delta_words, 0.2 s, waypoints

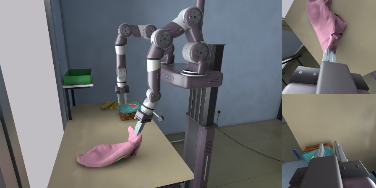R -135 439 1194, 1 100 0, -96 1 -27, 36. L -21 473 817, -38 92 -9, 57 32 76, 3. Base. Camera 639, 0 30 95, 100 0 0

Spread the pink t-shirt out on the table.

R right 0 L up 6 near 3 tipaway 2 ccw 8 tipleft 2 close 3 B500500500
